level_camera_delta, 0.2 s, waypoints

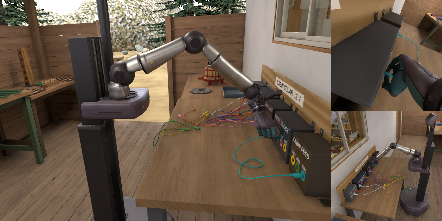R 450 464 927, 34 94 -6, -18 0 -98, 3, tips 16 35 106, 18 59 108, 7 45 63, -10 43 56, -22 41 51. Base. Camera 1309, -2 32 95, 100 5 0

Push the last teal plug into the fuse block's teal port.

R500501500500500500505t500496501i500503499m500500500r500500500l501499501
